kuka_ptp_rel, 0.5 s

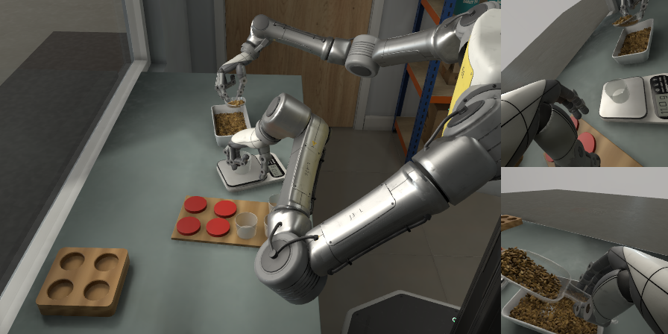R joints 46 36 -13 60 81 -75 -13, 760 -299 99, -23 48 -85, 89 46 2, 15, tips 16 35 134, 26 66 135, 7 66 135, -11 47 60. L joints 41 34 -56 127 22 -94 64, 559 61 123, 0 0 -100, -97 23 0, 66, tips 12 -10 134, 25 -92 135, 7 -91 135, -11 -43 71. Torso joints 725. Base. Camera 210 950 863, 29 -74 -61, -93 -36 0

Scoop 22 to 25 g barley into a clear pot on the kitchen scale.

R: PTP_REL {A1 0.00, A2 -0.07, A3 0.17, A4 -0.04, A5 0.35, A6 -0.23, A7 0.21}
R: GRIP(0.4)
L: GRIP(65.4)
